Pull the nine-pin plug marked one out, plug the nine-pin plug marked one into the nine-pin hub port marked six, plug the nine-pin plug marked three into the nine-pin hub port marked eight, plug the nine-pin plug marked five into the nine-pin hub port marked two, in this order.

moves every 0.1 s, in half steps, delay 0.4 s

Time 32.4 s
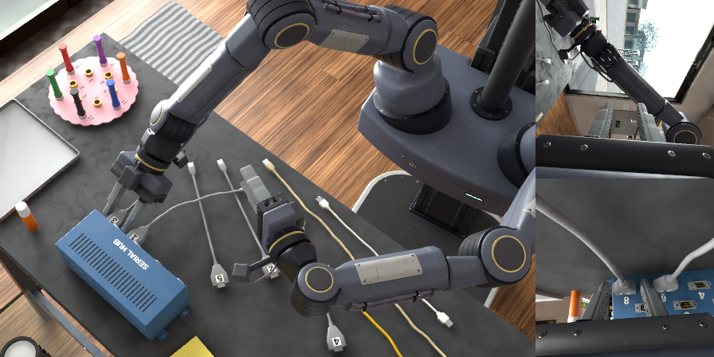C558 R436798412450566444575501434043e514699455 L500745407453500588500400500033e603754375

R556452478502472499503 L561498438500476500500
R566462465502466499500 L565496430500474500500
R571474461502462499506 L563498434500476500500
R569486462502462499500 L548498451500482500500
R568490463503462498500 L533500467500488500500
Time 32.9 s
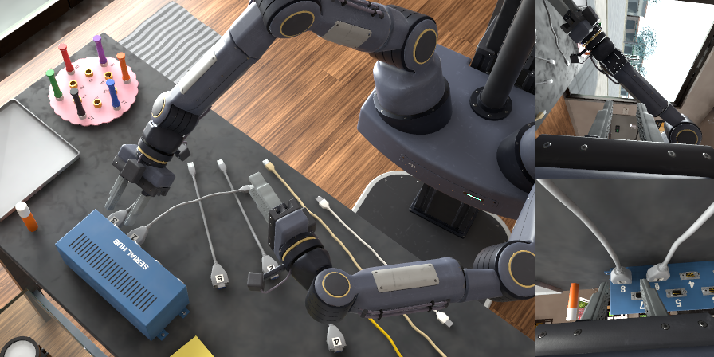C558 R438793412451566443576501436043e517694458 L503745403449500586500400500033e612758368

R569494462503462498500 L519498483
R569498462502462499500
R572502463502460499500
R570506464502460499500
R570510464502462499500e504510472
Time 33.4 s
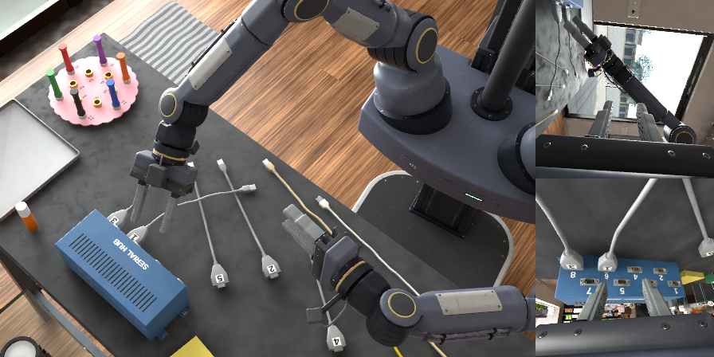C558 R454786403471567432593501462049e521688461 L517745388433500574500400500033e633761357

R572518465503462500500
R570526467504462499500
R563532470503466500500
R549532478502474499500
R533524485500482500500
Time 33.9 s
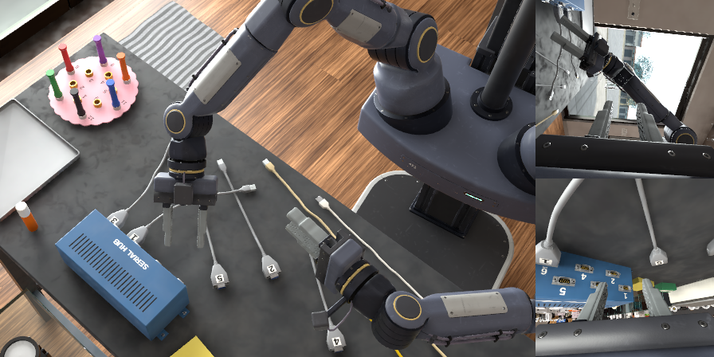C558 R473787393499569428600501499049e523689457 L519745386432500573500400500033e634761357

R516514495500490500500
R509504498
R503498500
hold
hold
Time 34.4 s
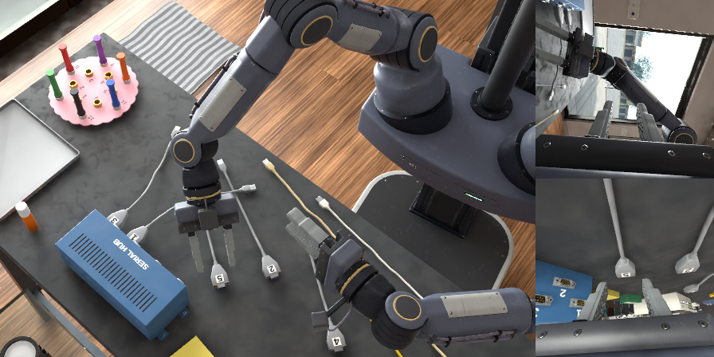C558 R487795386518570431597500525049e522694451 L519745386432500573500400500033e634761357

hold
R501498502
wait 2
R502510496501500502497
R503522490
R503528488500500500500
R503522490500500500495
R502512496
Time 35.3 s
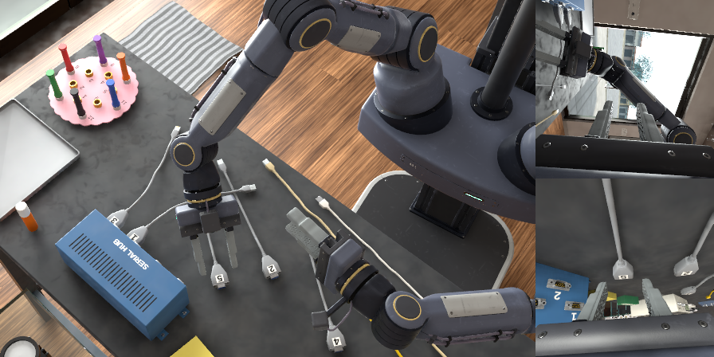C558 R488796386519570432596500527049e521694451 L519745386432500573500400500033e634761357

hold
hold
R504498502500500500460
hold
R503498500
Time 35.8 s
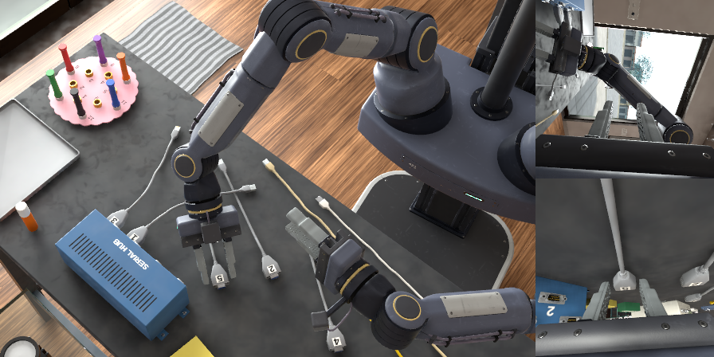C558 R488801383519571432596500527040e520698448 L518745386432500573500400500033e634761357

hold
hold
hold
R502478503
R504454505500496500500
R504426509500488500500e524466512
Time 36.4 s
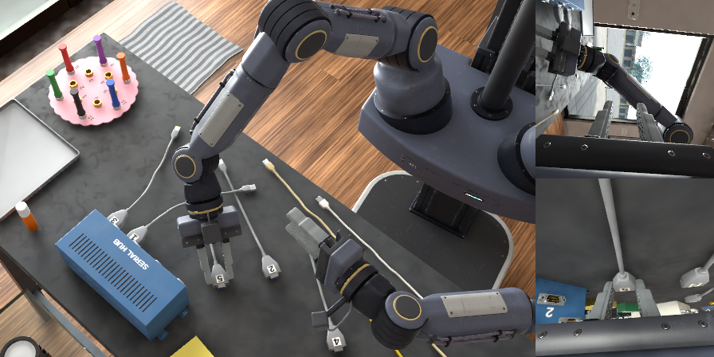C558 R488801383519571432596500527030e519698448 L519745386432500573500400500033e634761357

R507408512500480500500e528462517
R511398517500476500500e527460522
R514394522500474500500e525462529
R518392527500474500500e524464532
R522394529500474500500e524466532 L501498504
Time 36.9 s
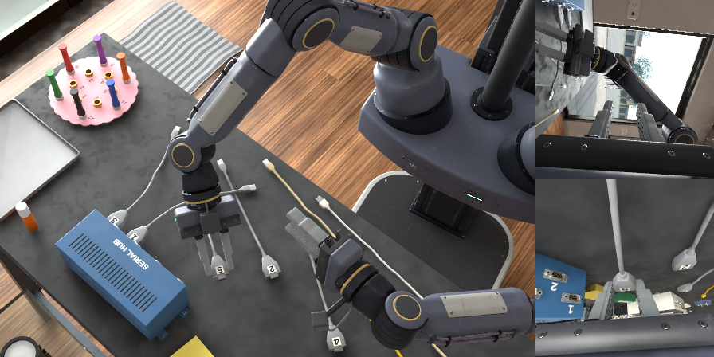C558 R488791384522571433595500532030e522694450 L519745386432500573500400500033e634761357

R528396534499474498500e524466535 L493498513
R536404540499474498500e524466537 L479500526500498500500
R542414546500476500500 L466500538
R546424548500478500500 L461498545
R540446540500482500500 L468498540
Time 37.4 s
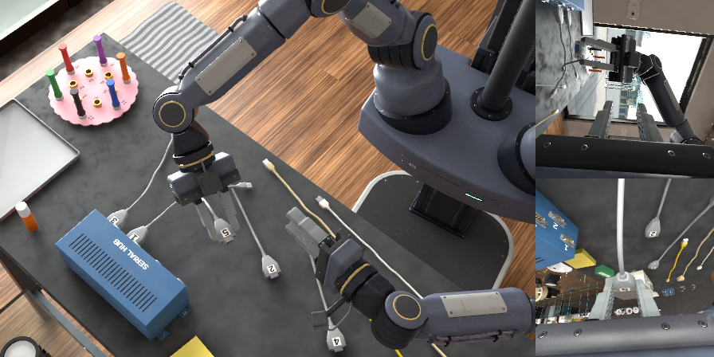C558 R492767390535571439587500550030e529683458 L518745386432500573500400500033e634761357

R530464530500486500500 L475498529
R518482514 L487498515
hold
hold
hold
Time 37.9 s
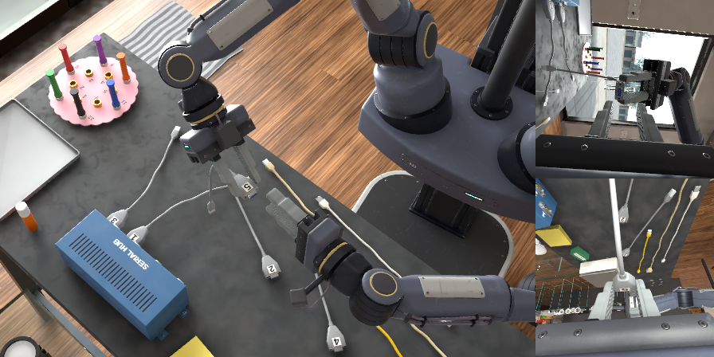C558 R502746401547571447574501567030e536674470 L510745396431500573500400500033e627761360

L504498502
hold
hold
hold
hold
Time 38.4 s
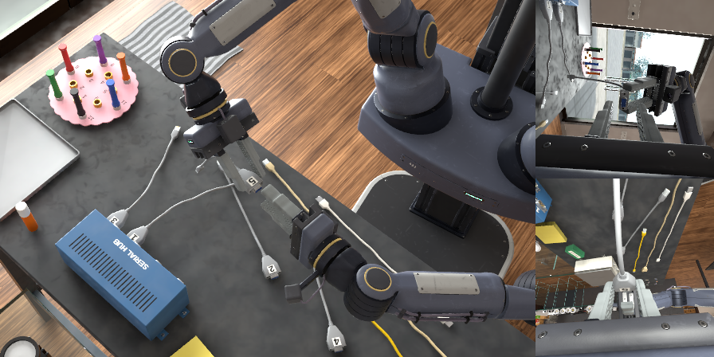C558 R503744402548571448573500568030e537674471 L508745397431500573500400500033e625761361

hold
hold
hold
hold
hold
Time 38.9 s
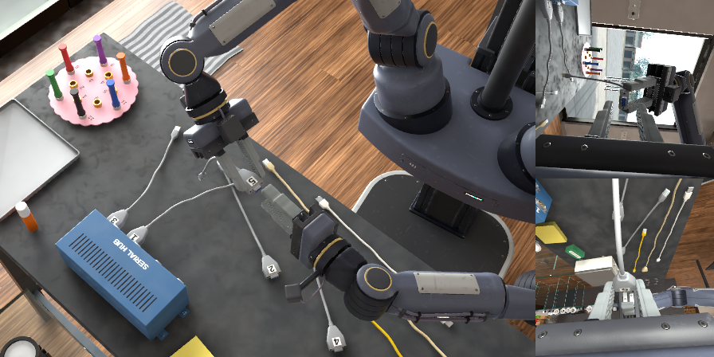C558 R503745402548571448573500568030e537674471 L508745397431500573500400500033e625761360

hold
hold
hold
hold
hold
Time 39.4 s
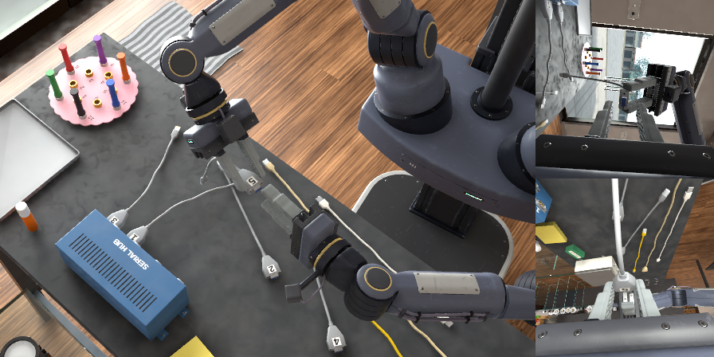C558 R503745402548571448573500568030e537674471 L508745397431500573500400500033e625761360

hold
hold
hold
hold
hold
